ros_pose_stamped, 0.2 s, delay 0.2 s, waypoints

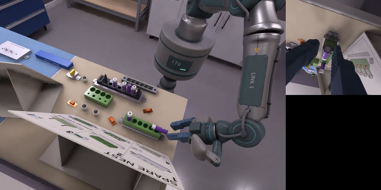R 676 9 67, -7 -64 -77, 99 -10 0, 30. Base. Camera 950 -111 605, -61 -5 -79, -26 95 14
pose: {position: {x: 0.6764, y: 0.0090, z: 0.0666}, orientation: {x: 0.697, y: 0.630, z: -0.254, w: 0.228}}
gripper: {position: 0.0302}
base: {forward: 0.0000, left: 0.0000, turn_left: 0.000}

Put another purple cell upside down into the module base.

pose: {position: {x: 0.6724, y: -0.0067, z: 0.0466}, orientation: {x: 0.697, y: 0.630, z: -0.254, w: 0.229}}
base: {forward: 0.0002, left: 0.0000, turn_left: 0.000}
